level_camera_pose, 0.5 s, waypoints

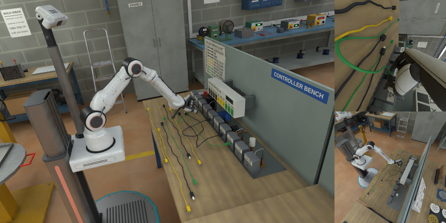R 135 859 1574, 76 62 18, -23 0 97, 0, tips 24 53 154, 26 82 157, 9 64 89, -15 61 79, -31 59 72. Base. Camera 912, -5 47 88, 99 11 0
R534715643576562518477500597000t500500500i500500500m500500500r500500500l500500500 B500500500

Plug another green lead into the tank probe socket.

R543720638576562517478501598000t503518491i504480489l501499501 B500501500
